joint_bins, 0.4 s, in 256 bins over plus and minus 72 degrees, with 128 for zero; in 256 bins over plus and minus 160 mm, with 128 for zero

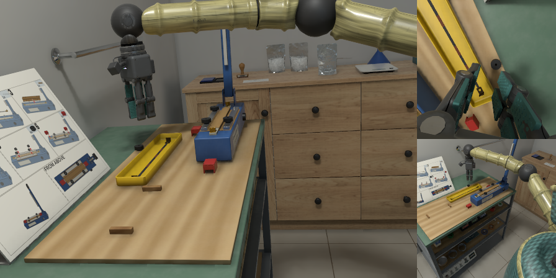R joints 109 13 71 48 114 92 -29, 981 -71 118, -1 0 -100, 88 -47 -1, 31. Torso joints 422. Base. Camera 331 888 353, 42 -87 -28, -91 -41 -10

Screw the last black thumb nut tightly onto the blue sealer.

121 125 131 122 122 126 62 71 128 128 128 128
